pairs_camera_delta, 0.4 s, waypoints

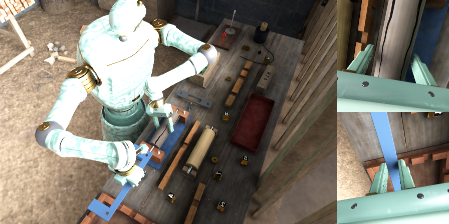R -139 251 882, 0 61 80, 87 39 -29, 21. L -18 78 1151, 23 91 36, -78 -5 63, 71. Base. Camera 1833, 0 -60 -80

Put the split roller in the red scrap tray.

R: position x=+0 y=-1 z=-1 grip=-21 | L: position x=+1 y=+3 z=+1 grip=-40 | base forward=+0 left=+0 turn_left=+0.0
